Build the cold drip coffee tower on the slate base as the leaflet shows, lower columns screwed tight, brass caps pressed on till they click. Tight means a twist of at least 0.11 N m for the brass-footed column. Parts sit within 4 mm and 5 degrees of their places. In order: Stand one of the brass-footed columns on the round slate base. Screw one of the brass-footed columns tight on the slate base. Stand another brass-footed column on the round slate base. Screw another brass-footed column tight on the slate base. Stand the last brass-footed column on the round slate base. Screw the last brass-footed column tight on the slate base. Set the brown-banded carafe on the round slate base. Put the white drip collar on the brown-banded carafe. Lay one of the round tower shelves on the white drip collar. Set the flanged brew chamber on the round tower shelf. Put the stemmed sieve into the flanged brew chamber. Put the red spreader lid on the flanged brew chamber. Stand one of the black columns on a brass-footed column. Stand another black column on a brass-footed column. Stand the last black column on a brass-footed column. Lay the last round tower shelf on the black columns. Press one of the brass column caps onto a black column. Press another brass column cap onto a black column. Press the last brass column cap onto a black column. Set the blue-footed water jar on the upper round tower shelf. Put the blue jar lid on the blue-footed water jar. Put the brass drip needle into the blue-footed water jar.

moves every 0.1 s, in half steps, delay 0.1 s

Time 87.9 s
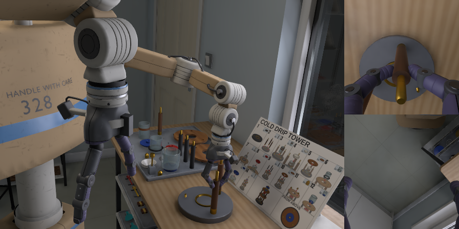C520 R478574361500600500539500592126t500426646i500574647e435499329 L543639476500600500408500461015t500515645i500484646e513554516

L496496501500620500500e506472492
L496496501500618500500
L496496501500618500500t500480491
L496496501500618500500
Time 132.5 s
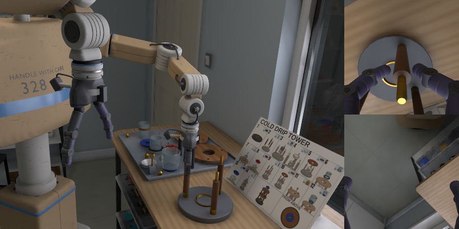C520 R460575402500600500538500592126t500426646i500574647e418499370 L520639499500600500477500597028t500523646i500478647e497548542

L496496501500382500500
L498496500500386500500e500502492
L498498500500384500500
L498496499500382500500
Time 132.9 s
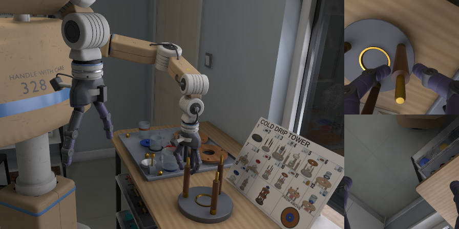C520 R460575402500600500538500592126t500426646i500574647e418499370 L520639499500600500419500558028t500523646i500478647e497548542

L494498501500390500500t500496500i500505500
L496496501500412500500e499512494
L496498501500428500500t500496500i500505500
L498496499500438500500t500496501i500501500e495522495
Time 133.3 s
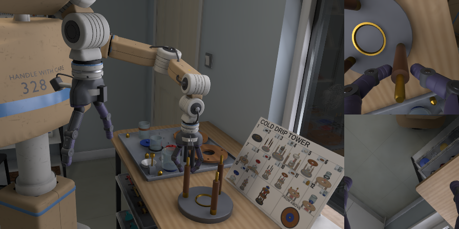C520 R460575402500600500538500592126t500426646i500574647e418499370 L520639499500600500400500491022t500519646i500481647e497551542

L496498501500460500500t500498499i500506498
Lt500491496i500517493
Lt500490495i500519492
Lt500490496i500519492
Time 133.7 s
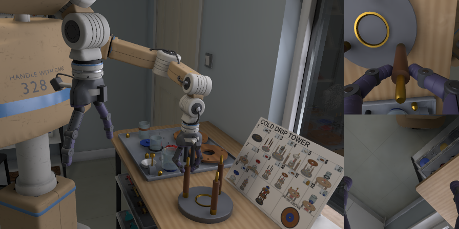C520 R460575402500600500538500592126t500426646i500574647e418499370 L520639499500600500406500467017t500516645i500482646e496554543

L496496501500508500500t500486494i500525489
L496494501500546500500t500483492i500529486e504478493
L496496501500590498500t500481491i500532483e507464494
L496496501500612498500t500480490i500533482
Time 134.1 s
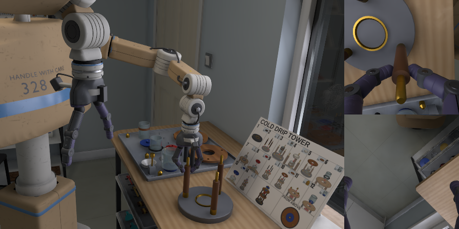C520 R460575402500600500538500592126t500426646i500574647e418499370 L520639499500600500401500487016t500516645i500483646e496553543

L496494501500618500500t500481491i500532483
L496494501500620500500
L496494501500618500500
L496494501500618500500e503476487
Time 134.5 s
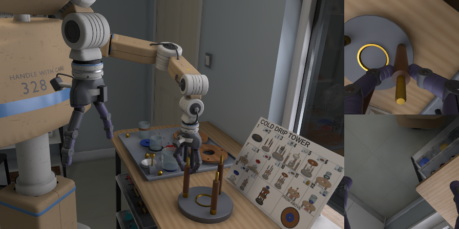C520 R460575402500600500538500592126t500426646i500574647e418499370 L520639499500600500424500565016t500516645i500484646e497548542

L496496501500618500500
L496494499500620500500i500531484
L496494499500616500500
L496496499500618500500
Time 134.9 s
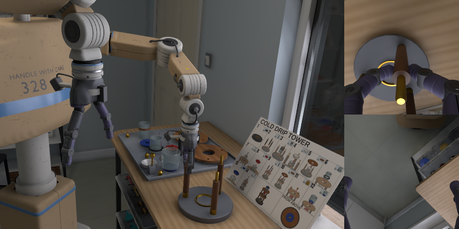C520 R460575402500600500538500592126t500426646i500574647e418499370 L520639499500600500497500600015t500516645i500484646e498543541

L496494499500618500500
L496494499500620500500
L496496499500618500500
L496496499500618500500t500482491i500529485
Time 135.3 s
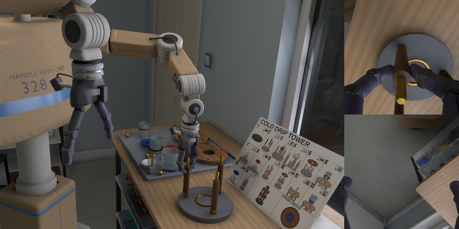C520 R460575402500600500538500592126t500426646i500574647e418499370 L520639499500600500579500562015t500516645i500484646e498539539

L496494499500618500500
L496496499500616500500
L495496497498616500500e502498491
L495494497498616500500e499504496
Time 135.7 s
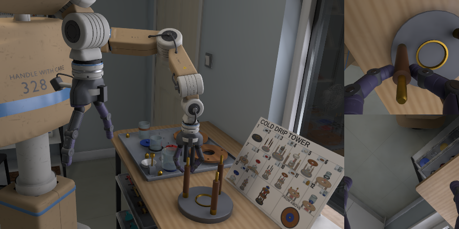C520 R460575402500600500538500592126t500426646i500574647e418499370 L520640499499600500599501483016t500517645i500484646e498536537

L496494499500618500500t500480491i500530484e499508496
L494496499500618498500
L493496497500618500500e500500492
Re506500501 L494494499500616500500e499504494
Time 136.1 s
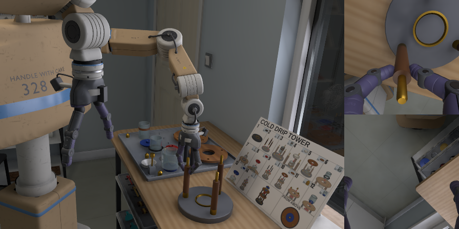C520 R460575402500600500538500592126t500426646i500574647e417499370 L520640499500600500562500422016t500517645i500485646e498536537

L494494499500618500500e501508498
L494496499500616500500
L494496499500616500500t500484493i500522489e503504493
L496496499500620500500t500495498i500508497
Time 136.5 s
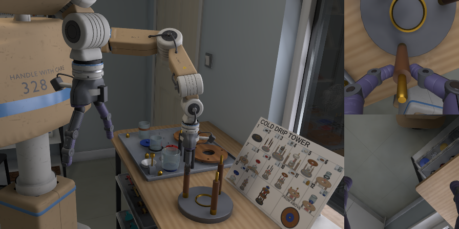C520 R460575402500600500538500592126t500426646i500574647e418499370 L520639499500600500485500401015t500517645i500485646e498536537

L494496499498604500500t500502500i500499500
L494496499500524500500t500504500i500498500
L496496499500440500500t500504500i500498500
L498498500500392500500t500502500
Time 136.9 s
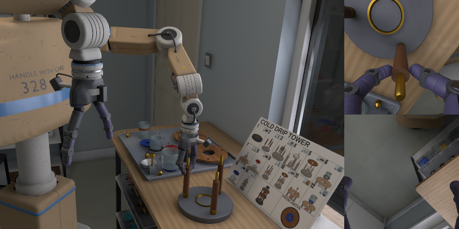C520 R460575402500600500538500592126t500426646i500574647e418499370 L520639499500600500453500412023t500520645i500481646e498536537

L499498502500382500500
L498498500500382500500
L496498501500380500500i500499500
L496498501500382500500t500501501i500498500
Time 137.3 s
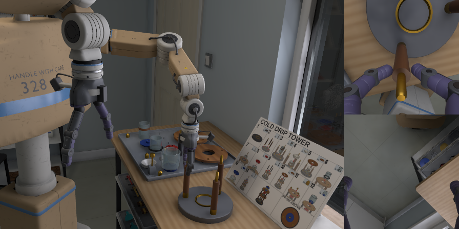C520 R460575402500600500538500592126t500426646i500574647e418499370 L520639499500600500524500403024t500521645i500481646e498539539

L496496501500382500500
L498496500500382500500t500502500i500498500
L498498500500382500500t500501500
L498498500500382500500
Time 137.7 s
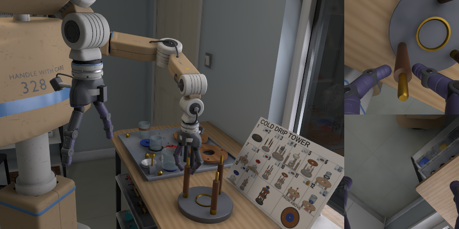C520 R460575402500600500538500592126t500426646i500574647e418499370 L520639499500600499588500453027t500522646i500479646e498544541

L496498501500384500500
L496498501502384501500e497508495
L496496501500382502500
L498496499500380500500e502498489
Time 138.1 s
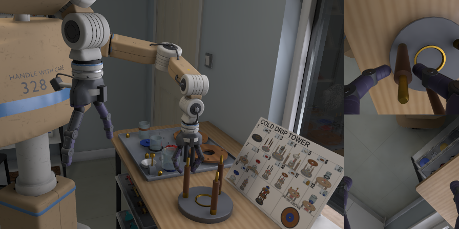C520 R460575402500600500538500592126t500426646i500574647e418499370 L520640499499600500594501533028t500523646i500478646e497548542

L498496500500382500500
L498496500500384500500e501496494
L496498501500384500500
L496496499500382500500e501498494
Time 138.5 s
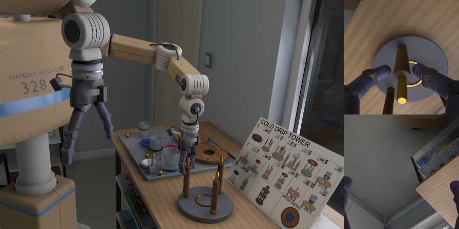C520 R460575402500600500538500592126t500426646i500574647e418499370 L520639499500600499539501592028t500523646i500478646e497548542

L496498501500382500500e502500489
L498496500500384500500e502496489
L496498501500382500500
L496498501500382500500e501502494
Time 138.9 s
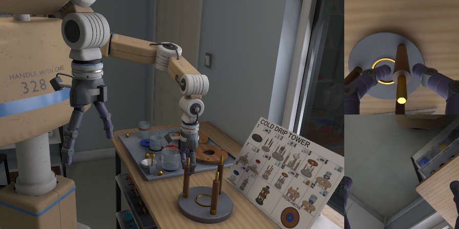C520 R460575402500600500538500592126t500426646i500574647e418499370 L520639499500600500458500591028t500523646i500478646e497548542

L496498501500382500500e501498494
L498494500500384500500
L496496501500386500500t500496500i500504500e499510494
L496498501500408500500
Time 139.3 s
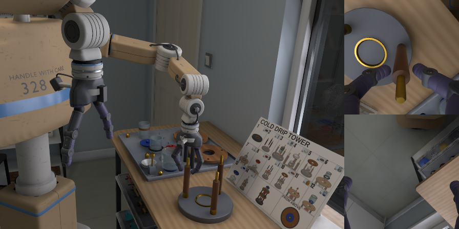C520 R460575402500600500538500592126t500426646i500574647e418499370 L520639499500600500404500529028t500523646i500478646e497548542

L498496500500432500500t500496500i500504500
L496496501500442500500t500496500i500504500
L496498501500446500500t500498499i500504499e495524497
L496498501500460500500t500490496i500517493e493532497
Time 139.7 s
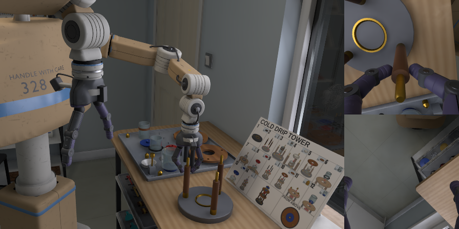C520 R460575402500600500538500592126t500426646i500574647e418499370 L520639499500600500402500480020t500517646i500481647e497550542

Lt500482492i500529486
Lt500479490i500534482
Lt500478489i500534482
Lt500479490i500532483
L496496501500534498500e504484493
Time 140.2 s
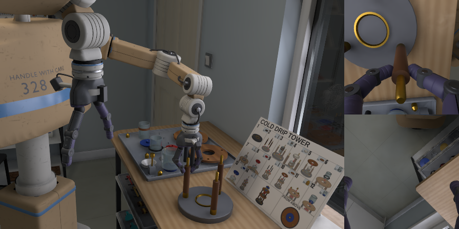C520 R460575402500600500538500592126t500426646i500574647e418499370 L520639499500600500406499467015t500515645i500483646e496555543

L496496501500578498500t500480491i500532484e508466490
L496496501500608500500
L496496501500618500500
L496496501500618500500t500481491i500531484e504478491
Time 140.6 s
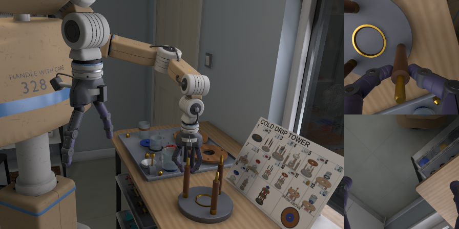C520 R460574402500600500538500592126t500426646i500574647e418499370 L520640499500600500401500512015t500515645i500483646e497550542

L498496500500620500500t500482491i500530485
L498496500500616500500t500482492i500529486
L498496500500616500500
L496496499500618500500e501476485
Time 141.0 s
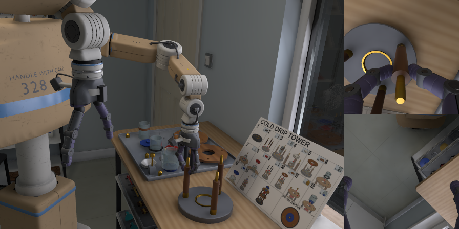C520 R460575402500600500538500592126t500426646i500574647e418499370 L520640499500600500442500582015t500515645i500483646e498546542

L496496499500616500500i500528486
L498496499500618500500
L496496499500616500500t500482492i500527487
L496496499498618500500
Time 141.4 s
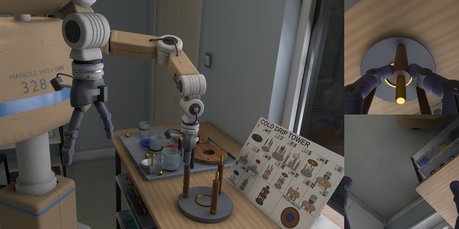C520 R460575402500600500538500592126t500426646i500574647e418499370 L520640499500600500521500598015t500516645i500484646e498541540

L495496497498618500500
L495498497500618500500t500483492i500526488
L495496497500618500500i500525488
L495496497500618500500e501492487
